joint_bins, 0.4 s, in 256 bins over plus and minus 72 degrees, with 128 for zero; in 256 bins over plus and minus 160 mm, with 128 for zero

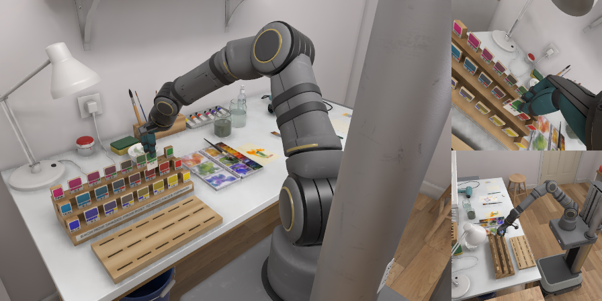R joints 34 41 40 94 -55 23 37, 604 -17 169, -1 0 -100, 100 -1 -1, 0, tips 12 33 105, 18 44 106, 3 46 105. Torso joints 563. Base. Camera -129 366 634, 64 -59 -49, -67 -75 2

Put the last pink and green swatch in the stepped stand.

123 156 134 82 136 146 98 0 128 128 128 128 128 128 128 128 128 128 128 128 128
